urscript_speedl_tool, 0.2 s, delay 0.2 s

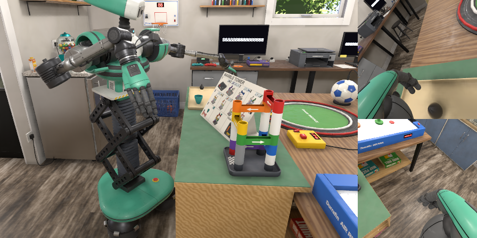R -102 265 782, 15 94 31, 36 24 -90, 96, tips 15 -12 123, 21 106 124, 4 106 125, -13 107 122, -28 104 102. L 408 488 1908, 0 100 0, -86 0 -51, 63, tips 15 -7 124, 24 -85 126, 7 -86 125, -10 -40 66, -22 -39 60. Base. Camera 1338, 0 38 92, 100 0 0

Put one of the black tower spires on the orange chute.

speedl(in_tool([0.000, 0.000, 0.000, 0.00, 0.00, 0.00]), a=5) # right
rq_move(0) # right
set_thumb([0.000, 0.000, 0.000]) # right
set_index([0.000, 0.000, 0.000]) # right
set_middle([0.000, 0.000, 0.000]) # right
set_ring([0.000, 0.000, 0.000]) # right
set_little([0.000, 0.000, 0.000]) # right
speedl(in_tool([0.000, 0.000, 0.000, 0.00, 0.00, 0.00]), a=5) # left
rq_move(87) # left
set_thumb([0.000, 0.000, 0.000]) # left
set_index([0.000, 0.000, 0.000]) # left
set_middle([0.000, 0.000, 0.000]) # left
set_ring([0.000, 0.000, 0.000]) # left
set_little([0.000, 0.000, 0.000]) # left
set_base([0.000, 0.000, 0.00])
